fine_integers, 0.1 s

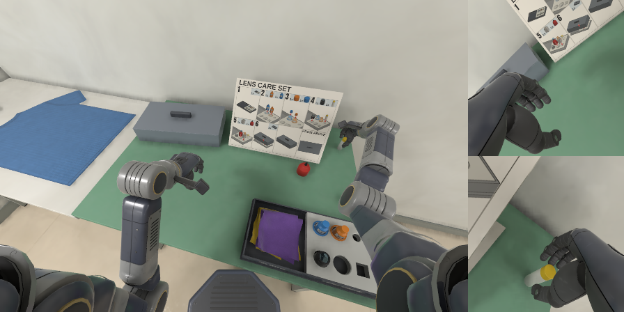R 675 -499 897, 8 -3 -100, 96 -25 8, 39, tips 15 20 125, 22 73 126, 3 74 126, -13 75 122, -28 76 110. L 412 122 1003, 9 -2 -100, -96 26 -9, 44, tips 15 -17 124, 21 -76 125, 4 -77 125, -12 -77 122, -28 -79 109. Base. Head 0 52. Camera 109 -1 1499, 62 0 -79, 0 -100 0
67524,-49942,89690,24338,18737,730,3859,1454,1985,12475,2164,7328,12601,348,7359,12560,-1252,7480,12157,-2780,7592,10958,41210,12217,100279,-18787,24457,-1086,4404,1496,-1727,12422,2093,-7607,12537,366,-7654,12505,-1227,-7727,12195,-2795,-7934,10919,0,0,0,1,9003

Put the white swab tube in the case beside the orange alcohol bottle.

67488,-49870,89713,24337,18735,724,3165,1454,2585,12475,2064,6628,12601,448,6859,12560,-1252,7080,12157,-2780,7292,10958,41222,12230,100278,-18778,24444,-1110,4471,1503,-1701,12420,2098,-7650,12565,363,-7646,12507,-1229,-7709,12192,-2790,-7918,10920,-6,7,-1,17,8982
